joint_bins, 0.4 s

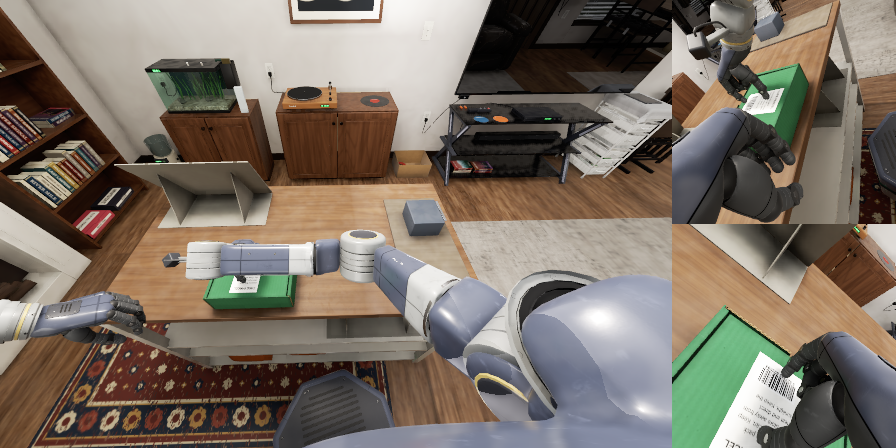R joints -19 60 -69 63 20 -92 89, 474 139 918, -4 1 -100, 96 -26 -4, 37, tips 16 11 125, 15 82 126, 6 44 74, -10 40 65, -21 39 59. L joints 87 59 -74 80 103 -101 -74, 343 376 973, -12 -18 -98, -32 94 -14, 19, tips 15 -30 125, 21 -63 125, 4 -63 125, -12 -64 122, -28 -66 109. Torso joints 635. Base. Head -16 50. Camera 80 -19 1496, 63 -18 -76, -28 -96 0

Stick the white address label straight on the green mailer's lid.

127 123 126 124 124 134 131 119 128 128 128 128 128 128 128 128 128 128 128 128 128 128 128 127 128 128 127 128 128 128 49 128 128 128 128 128 128 128 128 128 128 128 128 128 128 128 128 128 128 128 128 128
